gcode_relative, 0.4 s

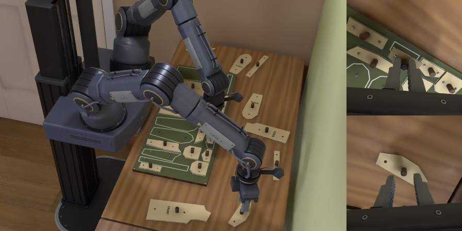R 583 -343 57, 0 0 -100, 34 -94 0, 30. L 427 -79 61, 0 0 -100, 44 -90 0, 11. Base. Camera 612 -1298 1294, -19 71 -68, 97 26 0

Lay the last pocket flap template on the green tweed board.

T1 G91 G1 X0.3 Y-0.9 Z-3.0
T2 G91 G1 X0.2 Y-0.3 Z-1.4 A0.0 B0.0 C0.0 S0.0
